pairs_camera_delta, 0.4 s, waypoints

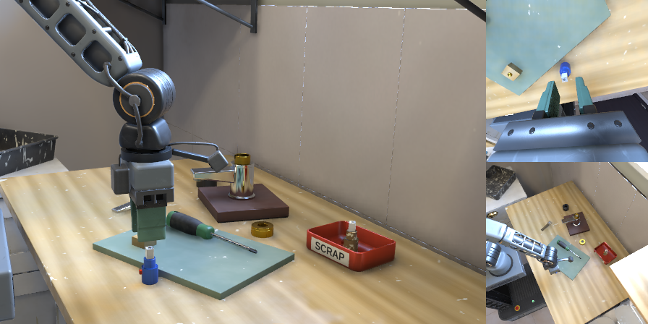R -135 93 862, -2 97 26, 36 24 -90, 30. Camera 1244, 2 -97 -25

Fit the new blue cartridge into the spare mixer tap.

position x=+7 y=+30 z=+16 rotation rx=-0.3 ry=-1.9 rz=+0.0
